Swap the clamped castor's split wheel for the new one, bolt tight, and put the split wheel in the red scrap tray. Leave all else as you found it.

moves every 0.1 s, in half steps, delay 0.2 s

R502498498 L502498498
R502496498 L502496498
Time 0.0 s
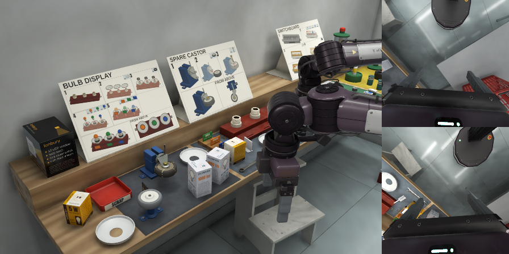C529 R590640495500600500505500400110e666574497 L546631397500600500506500400110e625567356

R502490498e496490501 L503490496e496494501
R503480496e496480501 L503480496e496482501
R505470497e496472501 L504472499e496474501
R504464499e496464501 L504464499e495468503
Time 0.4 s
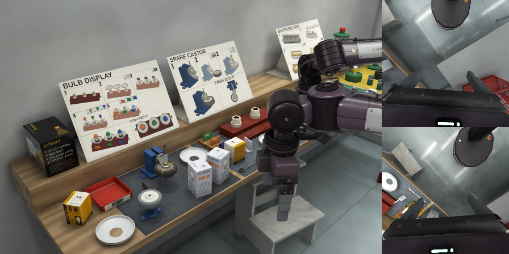C529 R590637495500600500505500400110e666572497 L546627397500600500506500400110e625565356

R502456498e496458499 L502456498e495462503
R502448498e495454495 L503450496e497460504
R502448498e495454495 L503448496e497462504
R503454496e494458499 L502454498e495462503
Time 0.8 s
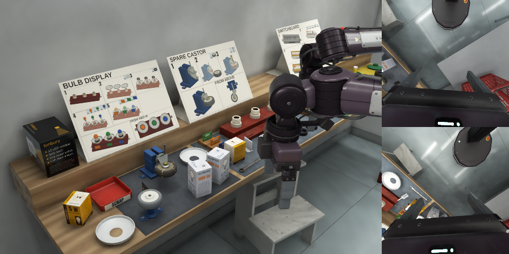C529 R590627495500600500505500400110e666563496 L546617397500600500506500400110e626556356

R503458496e496460501 L502460498e495462503
R502460498e496460501 L502460498e496462501
R502458498e496458499 L502458498e496462501
R502456498e496458499 L505456497e495462503
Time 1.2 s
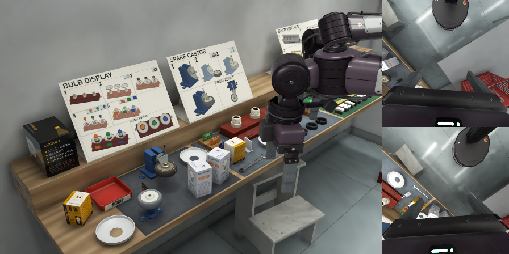C529 R590619495500600500505500400110e666554496 L546609397500600500506500400110e626547356

R502458498e496458501 L505458497e496462501
R502458498e496458501 L503458496e496462501
R503458496e496460501 L503460496e495462503
R503456496e496458499 L502458498e495462503
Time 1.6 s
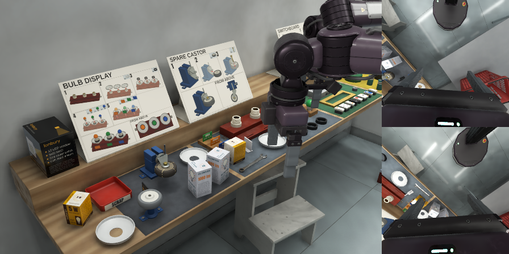C529 R590610495500600500505500400110e666544496 L546600397500600500506500400110e626538356

R502458498e496458501 L502458498e495462503
R502458498e496458501 L503458496e495462503
R503458496e496458501 L505458497e495462503
R505456497e496458499 L504456499e495462503
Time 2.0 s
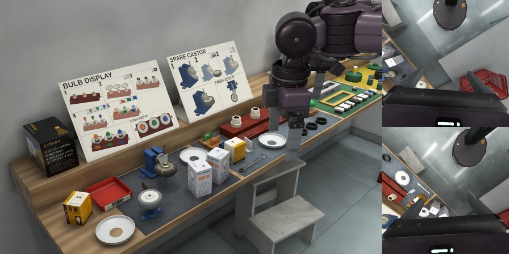C529 R590599495500600500505500400110e666535496 L546590397500600500506500400110e626529356

R504460499e496460501 L502460498e495462503
R502460498e495460503 L503460496e495462503
R502458498e494458501 L503458496e495462503
R502456498e494458499 L502456498e495462503
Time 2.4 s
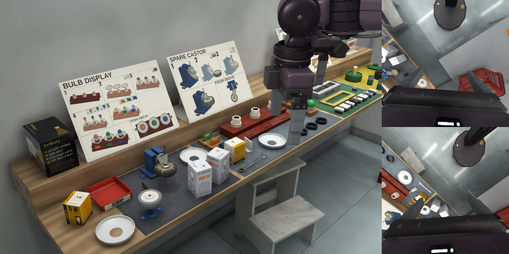C529 R590592495500600500505500400110e666526496 L546582397500600500506500400110e626520356

R503456496e496458501 L505458497e495464503
R503458496e496460501 L505460497e493464503
R505458497e496460501 L502460498e493464503
R504460499e496460501 L502460498e495464503
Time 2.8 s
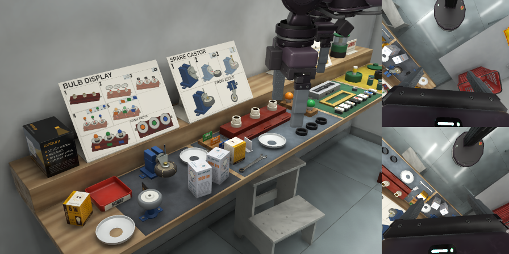C529 R590582495500600500505500400110e666517496 L546573397500600500506500400110e626511356

R502466498e495462503 L505464497e496464501
R503474496e494466509 L505474497e494466501
R503482496e495478507 L503484496e494478501
L502492498e493494503
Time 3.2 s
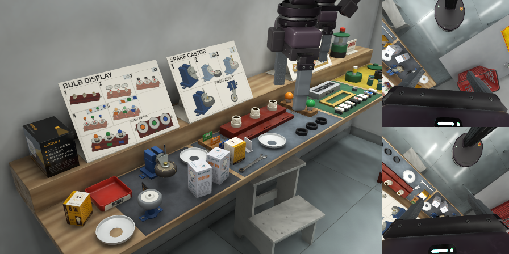C529 R590575495500600500505500400110e666509497 L546566397500600500506500400110e626502356

hold
hold
hold
hold
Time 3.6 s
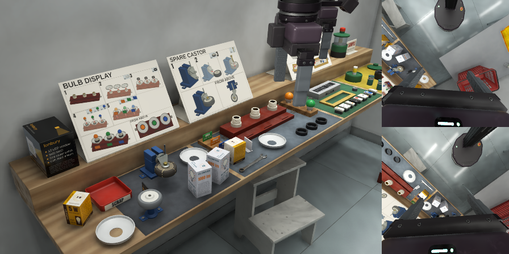C529 R590575495500600500505500400110e666508497 L546565397500600500506500400110e625501356

B501500499
B504500496
B509500490
B515500484
B521499479
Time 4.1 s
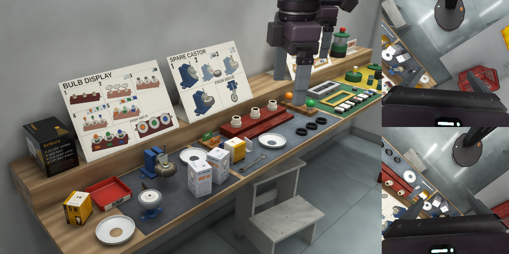C529 R590574496500600500504500400110e666508497 L545565399500600500504500400110e623501356

B526499475
B530499470
B534498465
B538498461
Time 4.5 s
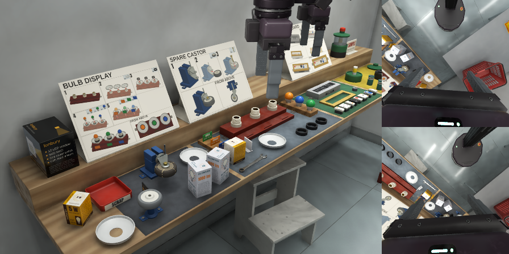C529 R586575502500600500496500400110e662508497 L533565409500600500497500400110e609501360

L507496497 B541498457
B544497454
B547497451
B549497449
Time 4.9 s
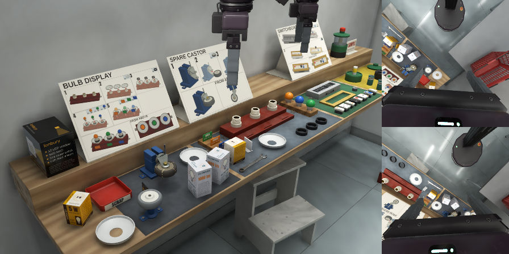C529 R583574513500600500483500401110e658508498 L519565427500600500484500401110e587501369

B551496447
B553496446
B553497446
B552497446
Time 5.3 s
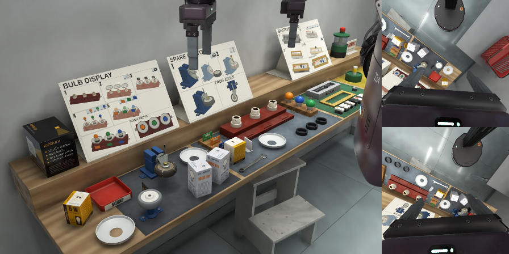C529 R580575527500600500468500405110e652508500 L503565452500600500468500405110e561501384

B552496446
R505496495 B552496447
B550497449
B547497451
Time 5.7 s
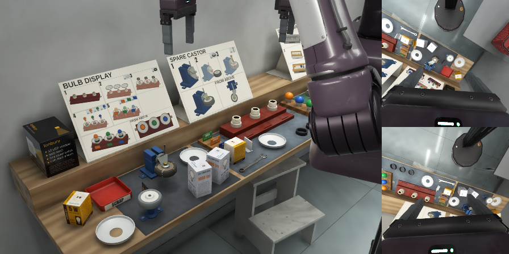C529 R580574543500600500451500413110e646508503 L490565484500600500451500413110e538501404

B545497453
B542498456
B538498460
B534498465
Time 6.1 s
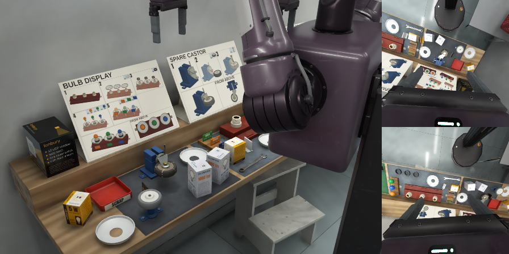C529 R582574554500600500440500420110e642508506 L485565507500600500441500420110e520501424

B530499469
B526499473
B521499478
B516499484
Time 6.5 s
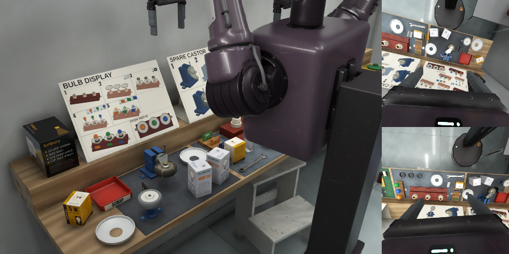C529 R584574563500600500432500427110e639508509 L483565526500600500432500426110e510501438

B511500490
B505500495
hold
hold
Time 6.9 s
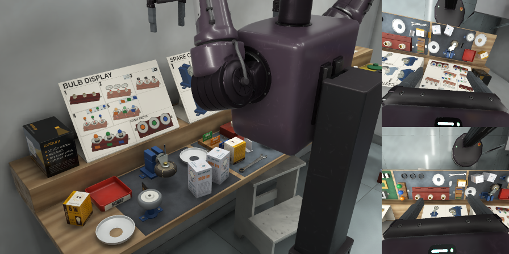C529 R585575565500600500430500429110e638508510 L483565532500600499430500428110e506501444

hold
hold
hold
R509526497500494500492e505500493 L487518482500492500500
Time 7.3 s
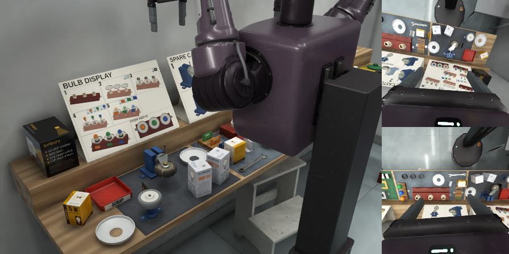C529 R585574564500600500430500429110e638508510 L483565531500600500430500428110e506501444

R524554492500490500479e520512489 L475536457500482500496
R537578484502484500500e539532499 L463554433502470500500
R546596479502480500466e548544506 L455566419502462500494
R551606476500478500500e546546502 L451576417500458500500
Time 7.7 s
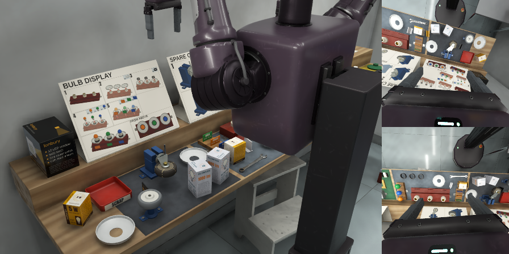C529 R591588564500600500437500422104e643512508 L476574521500600500444500417110e502499439

R551606474500478500467e540540493 L449582420498454500500e441508466
R552604470502478500500e540542489 L448586426500448500500e426516467
R553602464502478500486e543548487 L447586428500444500496e409530464
R552602456500476500500e537546484 L450588426500438500500e393550461
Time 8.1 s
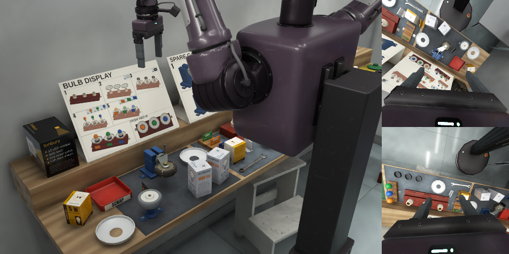C529 R601609559500600500449500414064e653522506 L466590507500600500473500404104e488500429

R549602450500472498491e529542483 L452588425500434502500e385568458
R540602446502468498500e528546489 L452588425498428502500e390584455
R529600446502466500493e531556495 L454586427500426500497e401594453
R512586453500466500500e538588504 L462572439500436500500e425586455
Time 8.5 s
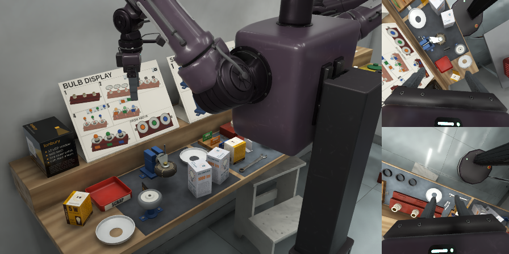C529 R612636547500600500472500404039e660532502 L454613489500600500530500405097e464514419

R496568465500468498500e534600514 L472556451500448500500e448572463
R491562472500468498500e516572523 L477550456500452502500e463562465
R474568475500462498497e499540555 L472556449500444502500
R443578478500450500500e479536602 L463570431500430500500
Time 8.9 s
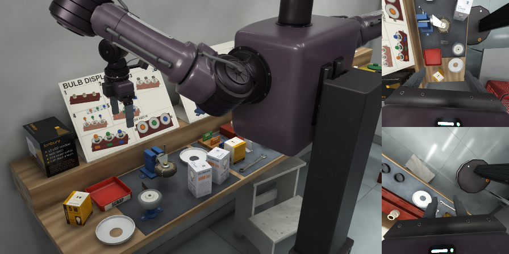C529 R611650541500600500494500400038e667549504 L448624480500600500563500422097e451531409

R417578488500444500500e456550639 L459580418500420498500e479568435
R403572500500446500500 L458580414500420500500e484576428
R397564511500450500500 L460578412500424500500e494572426
R395560519500454500500 L465578411500430500500e502572427
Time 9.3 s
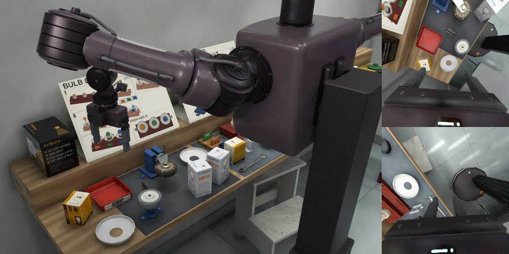C529 R595667539500600500533500406035e658560531 L439641464500600500595500469097e446545395

R401562522502458500500 L470580414500438500500e509566435
R409568521502464500500 L475584421500448502500e511566445
R430564518500472500500 L480578440500462502500e508554465
R455552515500482502500 L488562461500478500500e504534487
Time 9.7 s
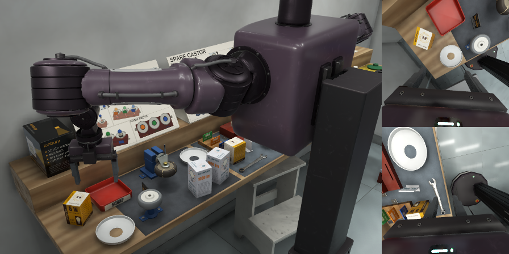C529 R571683545501600500563499423035e636574553 L431662444500600500598500520097e448560380

R479536506500492502500 L497538483500490500500e498522498
R495514503 L501514494e499510504
hold
hold
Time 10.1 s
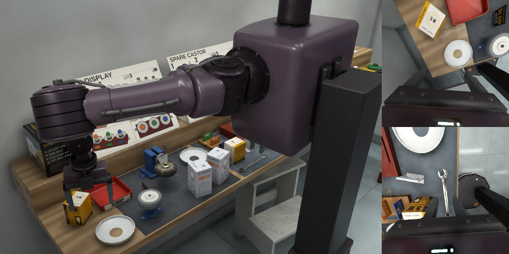C529 R566690547501600500568499427035e628579557 L429669440501600500596499527097e449565378

R500498498
hold
hold
hold
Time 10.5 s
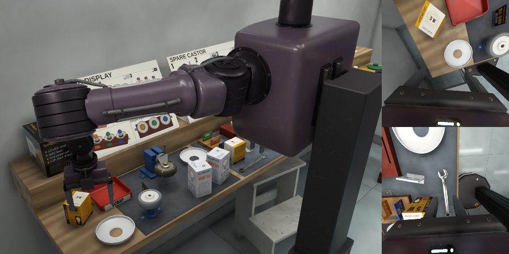C529 R566690547500600500568500426035e628580556 L430669440501600500596500527097e449565378

hold
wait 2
R504498499 L504496499
hold
hold
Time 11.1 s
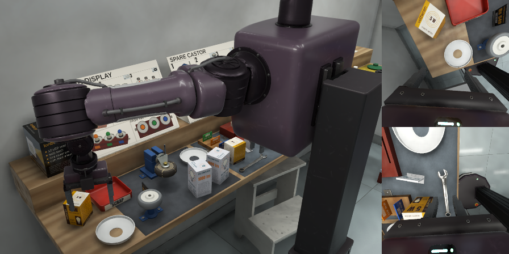C529 R566690547500600500568500426035e629580556 L430669440501600500596500527097e449565378

hold
R504522501500498500500
R507546505502496500500
R505556505502496500500
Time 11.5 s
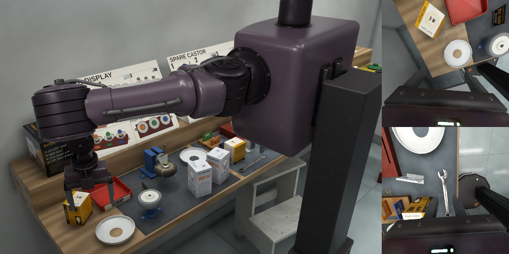C529 R567692547500600500568500427035e628580556 L430669440501600500596500527097e449565378

R504550503500496500500
R504538501
R502524500
R502510498
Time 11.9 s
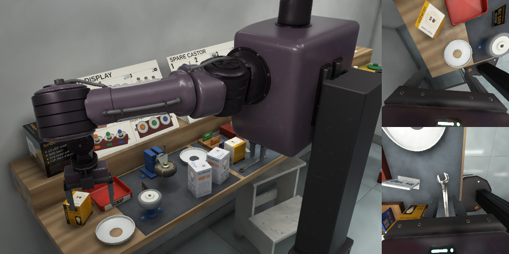C529 R568703548501600500570499429035e625585557 L430669440501600500596500527097e449565378

hold
hold
R500500498500500502465
R500500500
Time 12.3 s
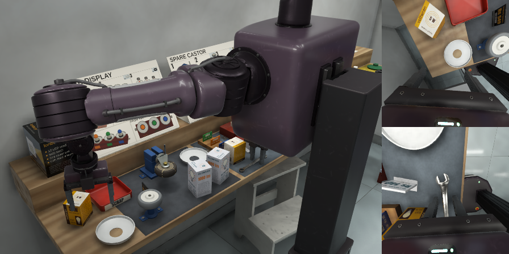C529 R568704548501600500570500429035e624585557 L430669440501600500596500527097e449565377

hold
hold
R502498498
hold
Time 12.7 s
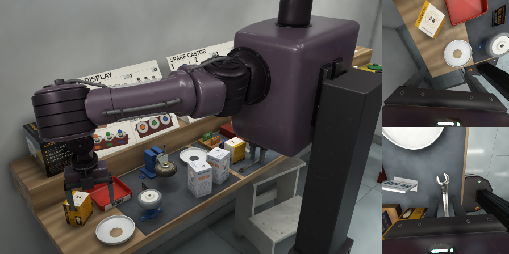C529 R568704548500600500570500429014e624585557 L430669440501600500596500527097e449565378

hold
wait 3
R500488498
R500470498
R502436500
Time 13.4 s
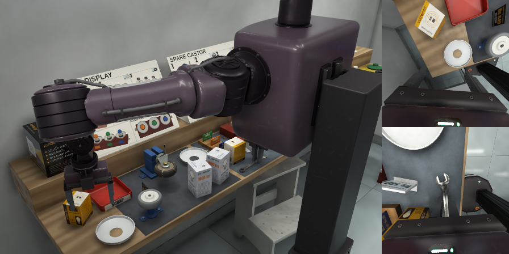C529 R568703548500600500570500429013e625585557 L430669440501600500596500527097e449565378

R500404498
R495386493
R486382487
R460400473500498498500e473482516
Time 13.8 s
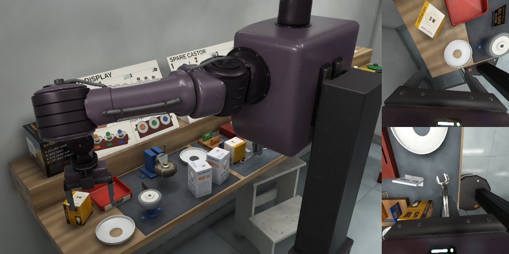C529 R567688548499600500570501429013e632578555 L430669440501600500596500527097e449565377

R429426453500496498500
R405456441500494498500e385514545
R394478433500494500500e357502543
R390490431500494500500e336482531
